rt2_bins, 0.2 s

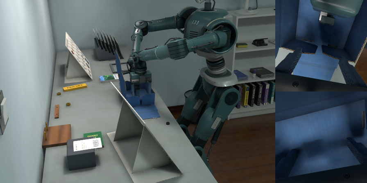R 451 -20 15, 1 0 -100, 0 -100 0, 109. L 443 118 84, 0 0 -100, -100 0 0, 82. Base. Camera 750 1673 786, -17 -90 -40, -98 20 -4

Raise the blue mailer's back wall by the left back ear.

0 128 128 128 128 128 128 1 129 129 126 129 128 128 83 128 128 128
